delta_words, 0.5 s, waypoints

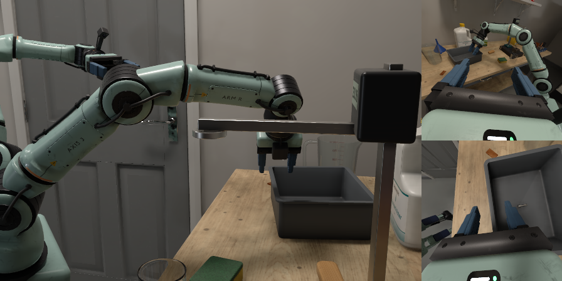R 151 266 930, 4 80 59, 100 -1 -6, 56. L -255 49 1158, 66 19 -73, -75 3 -66, 94. Camera 401, 0 21 98, 100 1 0

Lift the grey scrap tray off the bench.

R right 1 down 45 away 14 tipaway 0 close 8 L right 0
